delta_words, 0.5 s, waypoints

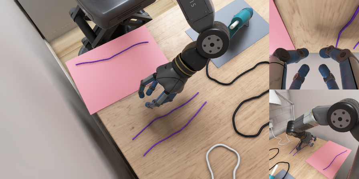R 39 571 167, -56 76 -35, -7 -46 -89, 28, tips 0 -21 123, 21 0 123, 0 20 123, -21 0 123. Camera 1515, 0 95 32, 100 0 0

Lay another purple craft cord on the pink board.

R right 35 down 27 near 43 ccw 2 open 1t500501500i500500500m500500500r500500499
